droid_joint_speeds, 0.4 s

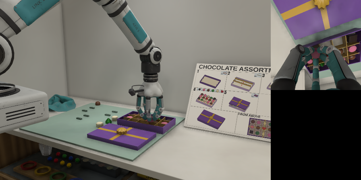R joints 10 43 94 0 43 -37, 623 -100 66, -1 1 -100, 90 45 -1, 22, tips 0 -20 146, 18 -6 147, 11 15 147, -11 15 147, -18 -6 146. Torso joints 734. Base. Camera -185 -714 401, 74 64 -21, 65 -76 -1

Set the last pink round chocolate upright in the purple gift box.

[0.00, 0.02, -0.02, 0.00, 0.00, 0.00, 0.96, 0.000, 0.000, 0.000, 0.000, 0.000, 0.000, 0.000, 0.000, 0.000, 0.000, 0.000, 0.000, 0.000, 0.000, 0.000, 0.000, 0.000, 0.000, 0.000]
